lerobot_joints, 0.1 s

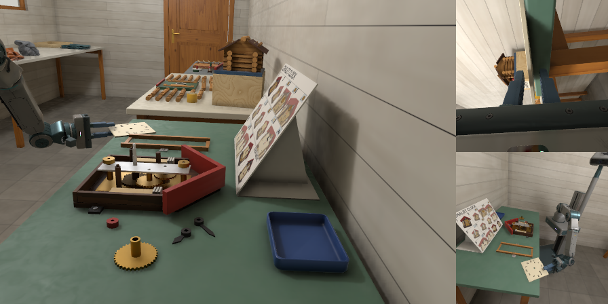R joints -62 76 2 71 -118 74 61, 549 554 821, 100 8 -1, -1 1 -100, 22. Torso joints 496. Base. Camera 414 -680 1186, 41 84 -35, 91 -42 5
{"j1.pos": -62.4, "j2.pos": 76.4, "j3.pos": 1.9, "j4.pos": 71.1, "j5.pos": -118.0, "j6.pos": 74.4, "j7.pos": 61.2, "grip.pos": 20, "t1.pos": 496.5, "forward.pos": 0.0, "left.pos": 0.0, "turn_left.pos": 0.0}

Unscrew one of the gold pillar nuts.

{"j1.pos": -63.5, "j2.pos": 75.6, "j3.pos": 2.3, "j4.pos": 73.3, "j5.pos": -117.4, "j6.pos": 75.8, "j7.pos": 62.1, "grip.pos": 20, "t1.pos": 496.5, "forward.pos": 0.0, "left.pos": 0.0, "turn_left.pos": 0.0}
